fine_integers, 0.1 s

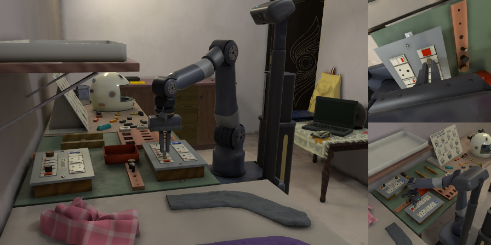R 392 206 73, 0 0 -100, 100 2 0, 9. Base. Camera 614 1330 462, -24 -94 -25, -97 25 1
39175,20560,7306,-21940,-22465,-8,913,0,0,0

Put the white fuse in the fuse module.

39086,20565,6162,-21942,-22466,8,631,-8,0,0
